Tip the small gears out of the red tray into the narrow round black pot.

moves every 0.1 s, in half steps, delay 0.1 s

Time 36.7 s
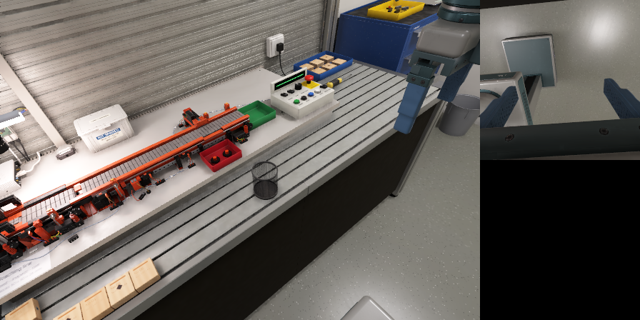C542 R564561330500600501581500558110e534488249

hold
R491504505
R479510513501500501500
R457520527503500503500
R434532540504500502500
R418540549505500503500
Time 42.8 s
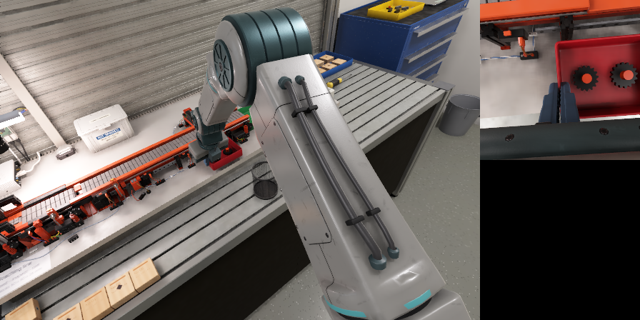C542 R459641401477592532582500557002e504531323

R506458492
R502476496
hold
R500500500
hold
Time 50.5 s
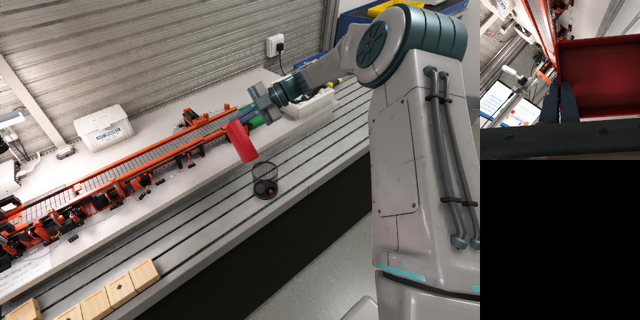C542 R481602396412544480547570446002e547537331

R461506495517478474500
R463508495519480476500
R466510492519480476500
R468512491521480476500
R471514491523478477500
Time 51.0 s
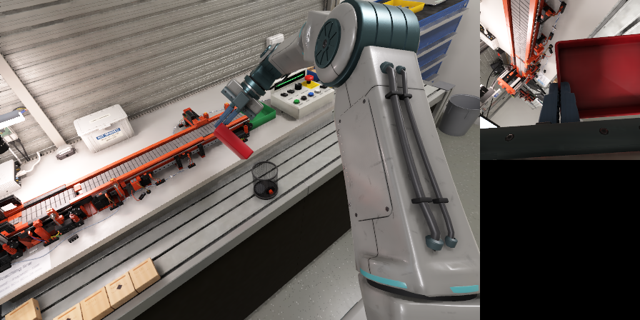C542 R472605395430567475571563469002e533534330

R474516491521478479500
R475518493521480479500
R478520493524480479500
R481522493525480480500
R482524495525480483500
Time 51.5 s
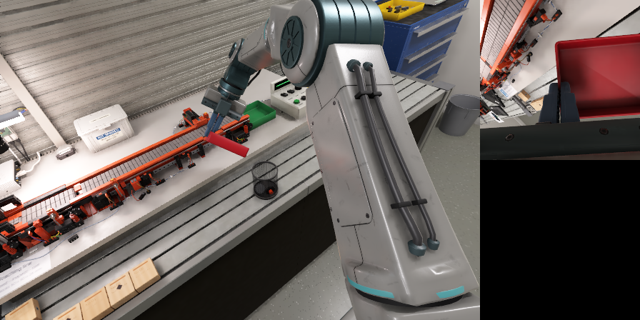C542 R465610393449584479586551497002e522531328

R485528498525480483500
R487528498527478482500
R489528499528478483500
R491530502528480486500
R495534507529480488500
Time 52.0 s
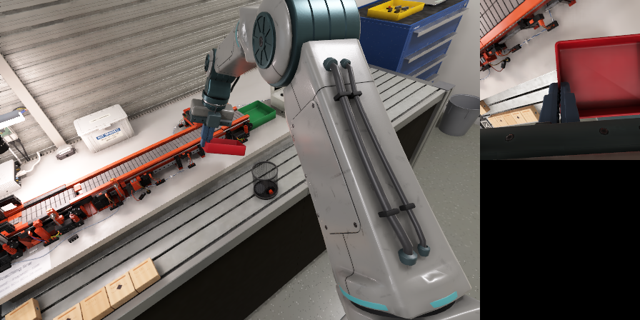C542 R461618393466594493590535525002e514527324

R497536508529480488500
R495538510529480488500
R496540514529480490500
R499546517530480492500
R500552518532480493500
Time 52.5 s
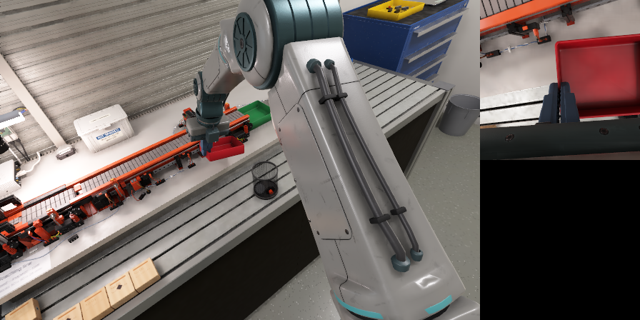C542 R461629396475596514586516549002e510527322

R496556520532484493500
R494558521527490495500
R493552517520496496500
R494542511511500498500
R497526505
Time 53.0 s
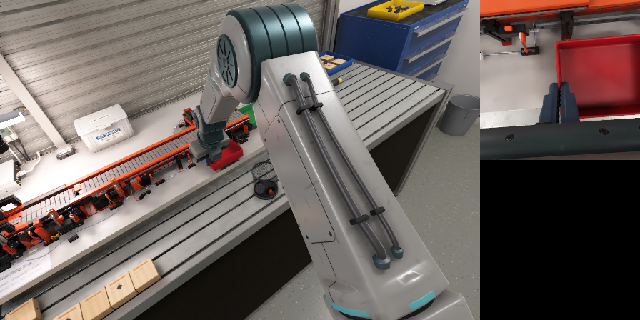C542 R459643400477592531582501558002e505531323

R498516504
R500508503
hold
hold
R500500500500500500514
R500500500500500500513
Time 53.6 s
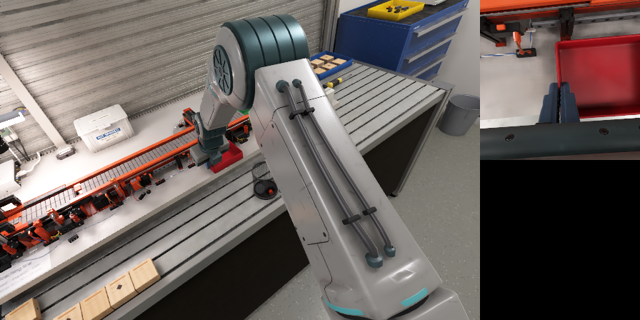C542 R459646401477592532582500558002e503534325

hold
hold
R501496499
R502482496
R505464493500500500505
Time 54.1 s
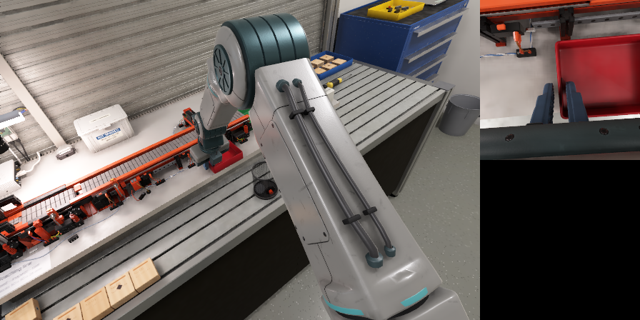C542 R459644401477592532582500558015e504533324

R509442486
R516430478500500500540
R519426473500500500540
R522430470500500500540
R523432469500500500540
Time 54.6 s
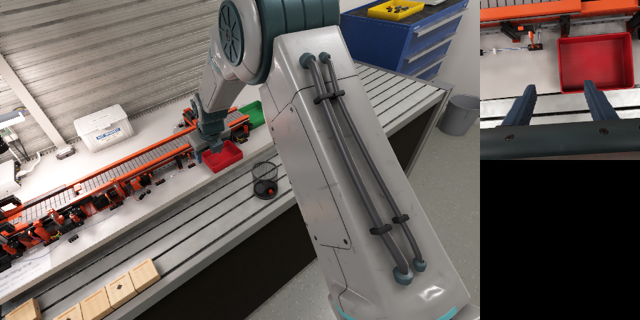C542 R463627395477592532582500558074e508519315

R525438468499500499535
R520452471
R514470482
R506486492
hold
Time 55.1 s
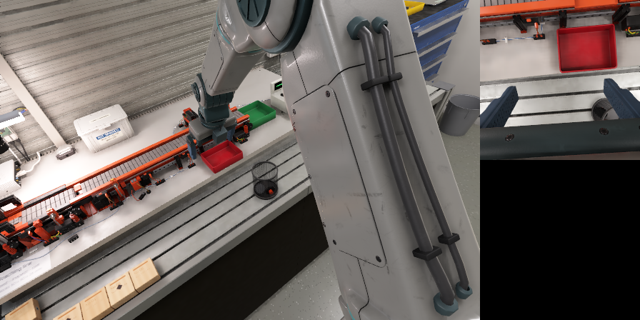C542 R468616389478592532582500558109e513511307

hold
hold
hold
hold
hold
